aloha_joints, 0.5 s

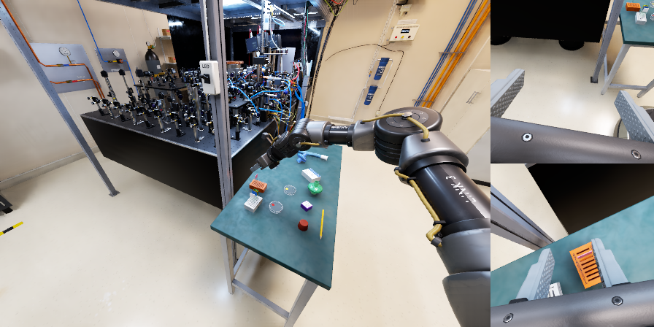R joints 105 26 -120 78 -31 7 -70, 738 -156 140, 49 41 -77, 65 -76 0, 46. L joints 89 121 -53 116 -64 42 -111, 305 552 347, 71 -44 -55, -62 -77 -18, 110. Torso joints 602. Base. Head -8 34. Camera 137 -13 576, 82 -12 -56, -15 -99 0
[1.545, 2.103, -0.918, 2.030, -1.114, 0.738, -1.943, 1.00, 1.831, 0.462, -2.091, 1.363, -0.538, 0.118, -1.228, 0.42, 0.602, 0.000, 0.000, 0.000, -0.146, 0.599]

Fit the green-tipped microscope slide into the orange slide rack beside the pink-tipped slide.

[1.544, 2.103, -0.916, 2.029, -1.115, 0.739, -1.943, 1.00, 1.875, 0.416, -2.065, 1.567, -0.738, -0.233, -0.738, 0.42, 0.601, 0.000, 0.000, 0.001, -0.146, 0.599]
